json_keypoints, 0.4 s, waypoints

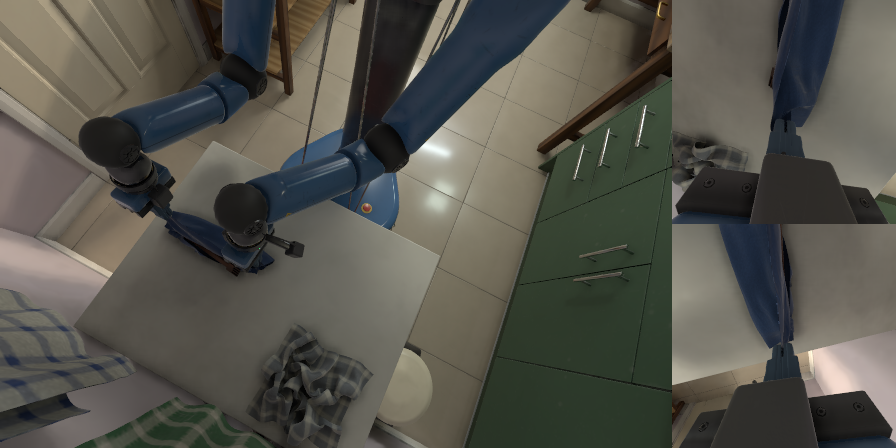R 551 -245 870, 16 0 -99, 99 0 16, 2. L 551 -22 869, 16 -1 -99, -99 2 -16, 2. Base. Camera 605 140 1521, -30 -6 -95, -45 89 8
{"right": {"points": [532.1, -245.2, 988.5, 540.7, -245.4, 868.3, 562.1, -245.3, 871.8]}, "left": {"points": [531.2, -21.5, 987.7, 539.9, -22.0, 867.5, 561.6, -22.4, 871.1]}, "base": [0.0, 0.0, 0.000]}

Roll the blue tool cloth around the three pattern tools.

{"right": {"points": [466.5, -251.6, 992.9, 487.1, -251.9, 874.3, 506.4, -252.0, 879.3]}, "left": {"points": [465.5, -29.5, 992.5, 486.2, -29.9, 873.8, 505.6, -29.7, 878.9]}, "base": [-0.1, 0.0, 0.000]}
